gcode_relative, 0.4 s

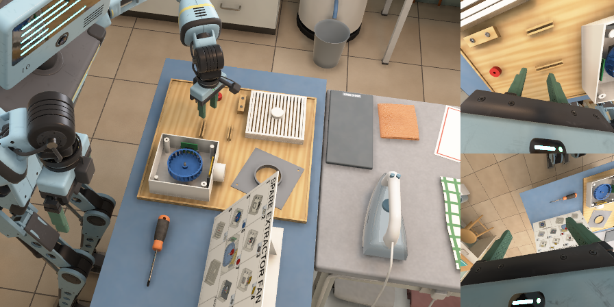R 330 -375 529, 0 0 -100, 0 100 0, 110. L 425 274 80, -1 0 -100, -45 -89 0, 42. Base. Camera 686 -894 1434, -9 60 -80, 98 21 4

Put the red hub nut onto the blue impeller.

T2 G91 G1 X7.8 Y75.3 Z-19.7 A0.2 B0.0 C39.7 S41.7
